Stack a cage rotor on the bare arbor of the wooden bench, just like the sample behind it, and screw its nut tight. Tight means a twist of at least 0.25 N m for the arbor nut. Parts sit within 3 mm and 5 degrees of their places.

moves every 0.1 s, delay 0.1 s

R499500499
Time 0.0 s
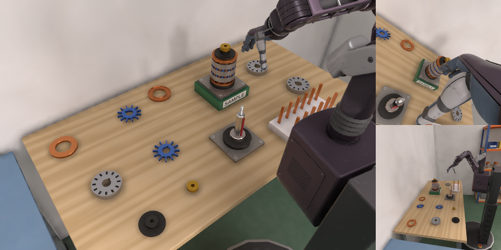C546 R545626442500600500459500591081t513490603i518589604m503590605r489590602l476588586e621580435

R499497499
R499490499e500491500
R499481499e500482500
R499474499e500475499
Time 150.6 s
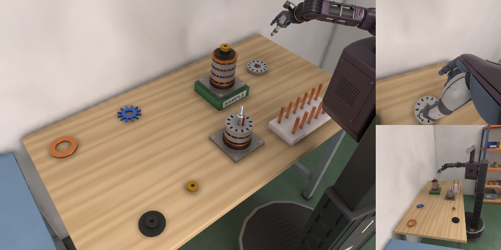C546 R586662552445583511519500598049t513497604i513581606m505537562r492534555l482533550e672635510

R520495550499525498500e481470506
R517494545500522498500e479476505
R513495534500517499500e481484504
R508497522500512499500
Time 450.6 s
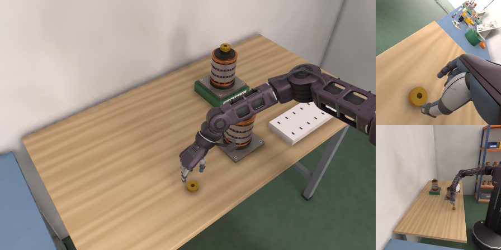C546 R502704394498600497421496438037t513505605i513573606m505537563r492534555l482532550e579635423

hold
hold
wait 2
R501500500
hold
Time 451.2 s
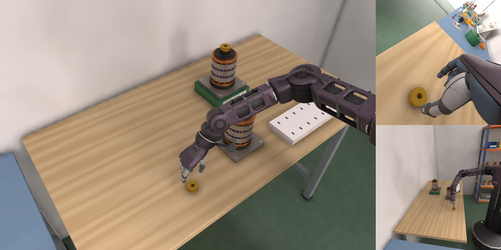C546 R502704394497600497421496438037t513505605i513573606m505537563r492534555l482532550e580635423

hold
hold
R501507499
R501515498
R501522498501500500500
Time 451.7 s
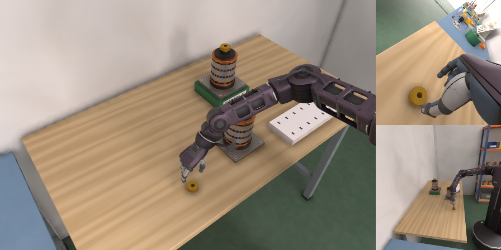C546 R502705395497600497421496438037t513505605i513573606m505537563r492534555l482532550e580636423

R501524498
R501522498
R501519499
R501514499
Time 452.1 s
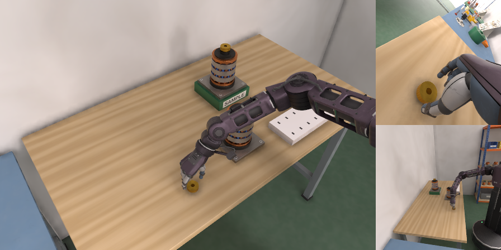C546 R502714394497600498421497438037t513505605i513573606m505537563r492534555l482532550e578641421

R501510499
R501506499
hold
hold
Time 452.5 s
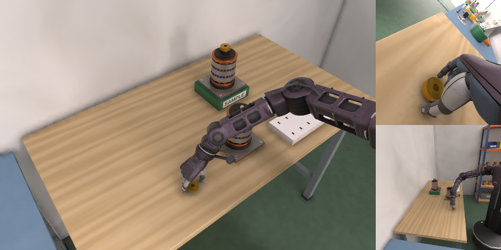C546 R502719394497600498421497438037t513505605i513573606m505537563r492534555l482532550e578644419

hold
Rt500504500i500496500
hold
Ri500496500
Rt500503500i500496500
Rt500504500i500495500
